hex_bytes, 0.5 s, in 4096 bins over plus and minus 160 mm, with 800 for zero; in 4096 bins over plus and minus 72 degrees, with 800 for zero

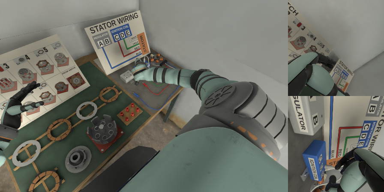R 30 568 623, 53 62 57, -61 -19 77, 9, tips 14 24 90, 14 55 92, 5 36 61. L -320 348 233, 78 -17 60, 60 -10 -80, 81, tips 13 10 103, 18 -89 104, 3 -89 105. Base. Camera 634, 4 83 56, 100 -5 0

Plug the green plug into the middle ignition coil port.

7E65B272A8F3A2DAE7E37800800800800800800800800800800800800800800800000800800800800800800800800800800800800
